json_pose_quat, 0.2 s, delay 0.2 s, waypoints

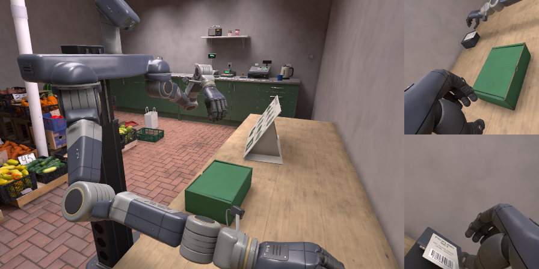R 781 -351 134, 76 3 -65, 65 3 76, 24, tips 15 27 125, 21 66 125, 4 66 125, -12 67 122, -27 69 109. L 356 201 241, 13 -12 -98, -70 70 -18, 30, tips 15 -24 124, 21 -70 125, 4 -69 125, -13 -70 122, -28 -72 110. Base. Camera 679 -666 503, -37 86 -34, 92 40 1
{"right": {"position": [0.781, -0.351, 0.134], "rotation": [0.291, 0.628, 0.657, 0.300], "gripper": 0.024, "thumb": [0.015, 0.027, 0.125], "index": [0.021, 0.066, 0.125], "middle": [0.004, 0.066, 0.125], "ring": [-0.012, 0.067, 0.122], "little": [-0.027, 0.069, 0.109]}, "left": {"position": [0.356, 0.201, 0.241], "rotation": [0.035, -0.381, 0.920, -0.083], "gripper": 0.030, "thumb": [0.015, -0.024, 0.124], "index": [0.021, -0.070, 0.125], "middle": [0.004, -0.069, 0.125], "ring": [-0.013, -0.070, 0.122], "little": [-0.028, -0.072, 0.110]}, "base": [0.000, 0.000, 0.000]}

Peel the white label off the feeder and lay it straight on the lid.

{"right": {"position": [0.783, -0.338, 0.099], "rotation": [0.326, 0.623, 0.632, 0.326], "thumb": [0.015, 0.028, 0.124], "middle": [0.004, 0.067, 0.125]}, "left": {"rotation": [0.036, -0.381, 0.920, -0.083], "index": [0.021, -0.069, 0.126]}}
